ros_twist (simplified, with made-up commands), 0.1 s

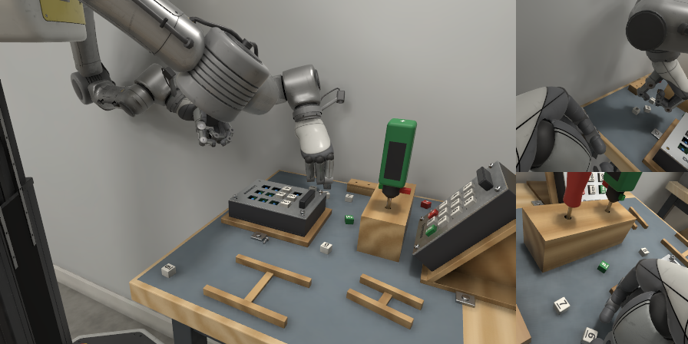R 629 -42 918, 20 13 -97, -13 -98 -16, 9, tips 17 33 123, 18 69 124, 7 47 80, -11 43 71. L 395 82 980, 22 -69 -69, -92 -38 9, 3, tips 17 -36 122, 18 -65 124, 7 -47 81, -11 -44 71. Base. Camera 361 -742 1230, 15 92 -36, 99 -16 1

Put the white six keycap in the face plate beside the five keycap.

right_twist: {linear: {x: 0.012, y: -0.005, z: -0.065}, angular: {x: 0.00, y: 0.00, z: 0.00}}
right_gripper: {position: 0.009}
right_thumb: {thumb_x: 0.000, thumb_y: 0.000, thumb_z: 0.000}
right_index: {index_x: 0.000, index_y: 0.000, index_z: 0.000}
right_middle: {middle_x: 0.000, middle_y: 0.000, middle_z: 0.000}
right_ring: {ring_x: 0.000, ring_y: 0.000, ring_z: 0.000}
left_twist: {linear: {x: 0.000, y: 0.000, z: 0.000}, angular: {x: 0.00, y: 0.00, z: 0.00}}
left_gripper: {position: 0.004}
left_thumb: {thumb_x: 0.000, thumb_y: 0.000, thumb_z: 0.000}
left_index: {index_x: 0.000, index_y: 0.000, index_z: 0.000}
left_middle: {middle_x: 0.000, middle_y: 0.000, middle_z: 0.000}
left_ring: {ring_x: 0.000, ring_y: 0.000, ring_z: 0.000}
cmd_vel: {linear: {x: 0.000, y: 0.000}, angular: {z: 0.00}}
